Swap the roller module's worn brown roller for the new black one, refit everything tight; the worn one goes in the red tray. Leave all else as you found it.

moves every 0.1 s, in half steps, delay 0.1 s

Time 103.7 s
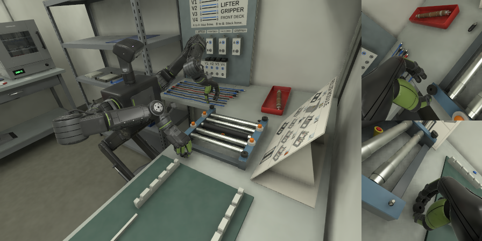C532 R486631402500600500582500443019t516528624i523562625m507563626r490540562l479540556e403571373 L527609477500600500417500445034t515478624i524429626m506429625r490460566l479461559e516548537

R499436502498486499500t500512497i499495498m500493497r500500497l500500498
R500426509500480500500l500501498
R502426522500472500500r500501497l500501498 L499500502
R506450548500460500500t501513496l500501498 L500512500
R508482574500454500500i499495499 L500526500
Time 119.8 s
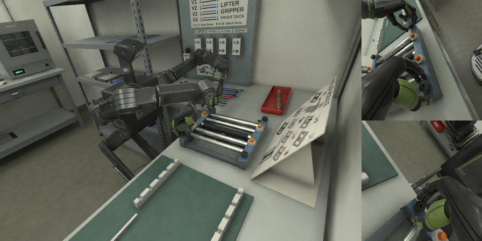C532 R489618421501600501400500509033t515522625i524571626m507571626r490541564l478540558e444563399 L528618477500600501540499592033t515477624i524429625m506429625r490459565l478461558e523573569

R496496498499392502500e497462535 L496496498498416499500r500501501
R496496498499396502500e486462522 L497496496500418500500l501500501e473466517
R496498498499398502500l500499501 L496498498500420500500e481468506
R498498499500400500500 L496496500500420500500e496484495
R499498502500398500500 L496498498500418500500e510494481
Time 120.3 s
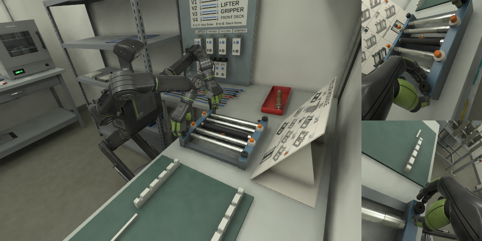C532 R489618421500600500438499421033t515522625i524571626m507570626r490541566l479539560e442552406 L527618477500600500465500594033t515478624i524429625m506429625r490460566l479461560e516567576

R497498501500396500500 L499498497500416500500
R497498501502394501500e444492457 L499496497500414500500
R496498500502392501500 L496496498501412498500
R496498500500392500500 L496496500501412498500
R497498501500392500500 L498496499500412500500
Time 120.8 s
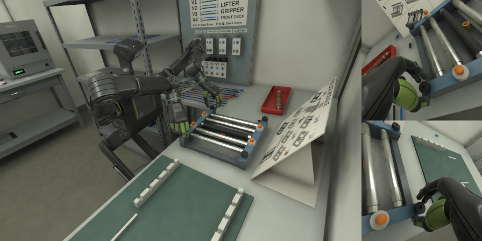C532 R489618421500600500533500406033t515522625i524571626m507570626r490541566l479539560e429550396 L527618477500600500409500541033t515478624i524429625m506429625r490460566l479461560e517557564

R497500501502392501500 L500498500502412501500e488448408
R498500499502392501500 L500498500502414501500
R498500499503396499500 L498498499501418498500
R498500499503402499500 L498498499500422500500e487478423
R500498500501424498500 L497498501500438500500
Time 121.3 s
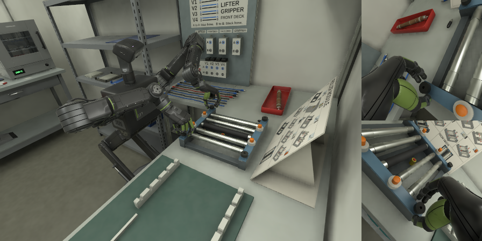C532 R488618421500600499597500477033t515522625i524571626m507570626r490541566l479539560e408563377 L527618477500600500407500463033t515478624i524429625m506429625r490460566l479461560e514546541

R500498500501462498500 L499498502500468500500
R499498502
hold
R499498502502500501500
hold
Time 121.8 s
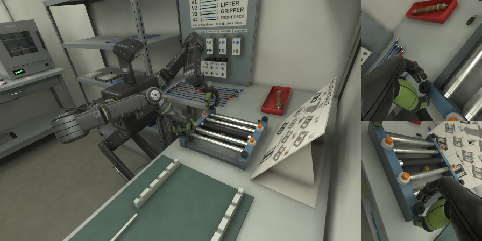C532 R488618421501600500600499503033t515522625i524571626m507570626r490541566l479539560e403570373 L527618477500600500417500444033t515478624i524429625m506429625r490460566l479461560e513544534

hold
Rt500506500i500493500m500494500 Lt500496500i500504500m500505500
R498500504
Rt500506499i500493499m500494499 Li500504500m500505500
Ri500493499m500494499 Lt500497500i500504500m500505500
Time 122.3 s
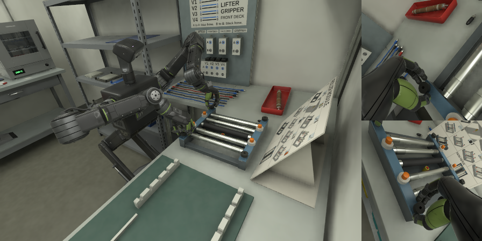C532 R488618421500600500600500503023t515527625i524565626m507565626r490541566l479539560e403570373 L528618477500600500417500445026t515474624i524433625m506433625r490460566l479461560e513544534

Rt500500499i500494500m500499500 Lt500497500i500504500m500505500
Rt500502500i500499500m500499500 Lt500497500i500504500m501500500
Rt501509498i499499499m499497498r500500499l500500498 L497500501t500501500i500504500
Rt501514497i499497498m499494497r500500497l501500497 Li500504500
R497498501500518500500t501511498m500495498 L497500501500514500500t500497499i500501499m500503499
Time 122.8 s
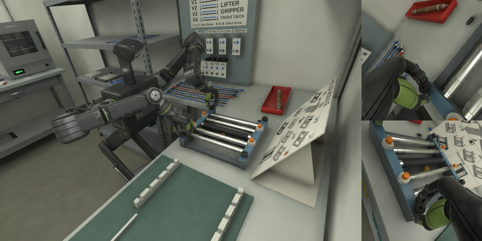C532 R488618421500600500600500503020t515528624i524562625m506564625r490541566l478539559e403570373 L527618477500600500417500444022t515473624i524437626m507435625r490460566l479461560e513544534

R500498500500554500500i499495498m500494498r500500497l501501497 L499498502500542500500t501491499i499503499m499505499r500499498l500499498
R499498502497582501500r500500497 L499498502500566500500t501487497i499505498m499507498r500500497l500500497
R499498502497598501500t501511497i499495499l501500498e564438550 L498498504500578500500t500490498r500500497e509520573
R500496500498606499500i499494499m500493498r500500497l500500498 L499498502500584500500t499489497i499506498m500506498r500500497l501500497
R500496500498610499500t502512496l500500498 L499498502500588500500t499488497m500507498r500500497
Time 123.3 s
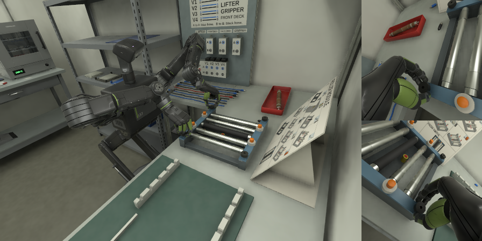C532 R488618421500600500582500442019t515529624i524562625m506564625r490540561l479539555e412561380 L527618476500600501400500493018t516471624i524438625m506437625r490460563l479461557e514547545

R500498500498612499500t501513496i499493498m500492497r500500497l500500498e583458573 L499498502500588500500t499486496i499506498r500500497l501499498e511554594
R500498500500612500500t502514496r500501497l500501498 L499500502499586502500r500500497l500500498
R498496499500610500500e564466579 L499500502499586502500l500500498
R498496499500610500500l500501499 L499500502498588499500t498486496r500499497l500500498
R500496500498610499500r499501499l500501499e553496558 L499500502498588499500
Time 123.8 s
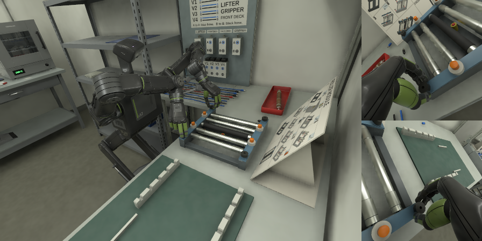C532 R488618421500600500492500400019t515529624i524562625m507563625r490541557l479541552e432550399 L527618477500600501427499568018t516471624i524439625m506437625r491460559l479460553e517561568

R500496500500610500500 L500500500499588502500
R498496499500610500500 L502500501499588502500r499499499l500499499
R498498499500610500500e529520513 L502500501499588502500
R498496499499610497500 L502500501499586502500
R500496500499608497500 L502500501499586502500t497487496m500507497r500499499l500499499
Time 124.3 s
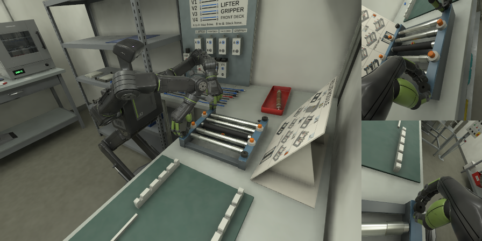C532 R488618421499600500410499457018t515529624i524562625m507564626r490542556l478541551e444553408 L527618477500600500500500600018t516471624i524438625m506437626r490458557l479459552e520575576

R500498500501608498500 L502500501500588500500
R498498499501610498500 L500500500500588500500
R498498499501610498500e470520446 L501500498499588502500
R499498502501610498500e455520435 L501500498501588503500
R498498499501610498500 L501500498502588501500
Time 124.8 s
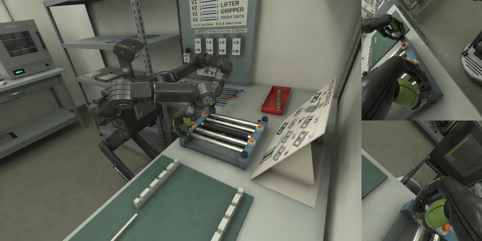C532 R488618421499600500416500555018t516530624i525563626m507564625r490542556l478541551e442558401 L527618477500600499573500568018t516470624i524438625m506436626r490458556l478458551e527578564

R498498499501610498500e427494446 L501500498502588501500e521496418
R499498502501610498500e417492447 L501500498502588501500
R499498502501610498500e407496449 L499500497502588501500e509490419
R498498499498610499500e405490461 L498500499500588500500
R498498499498610499500e406486473 L498498499500588500500t496488497r500499500e502492428
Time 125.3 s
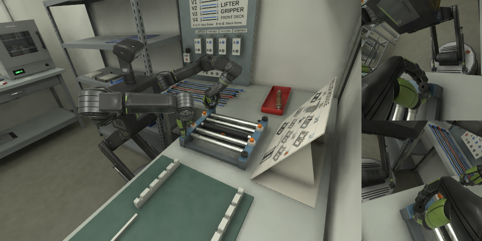C532 R488618421500600500505500600018t516530624i525563625m507563625r490542556l478541551e422557386 L527618477500600499600500492018t516470624i524438625m506436626r490458556l478458551e531577544

R499498502501602498500e417482486 L498498499503582499500e493476435
R499496502502564496500 L499498497503552499500
Le496488482
hold
R500498500500500500500
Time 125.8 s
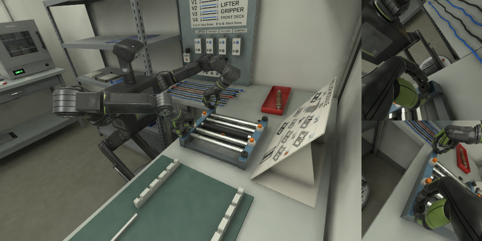C532 R488618421500600501560499580018t515529624i524562625m507563625r490542556l478541551e405553383 L528618477500600500585500448018t514470624i524438625m506436626r490457556l478458551e531574532

L497498501500500500500
hold
L498498499
L498498499t500487496i499505499m500509496
hold
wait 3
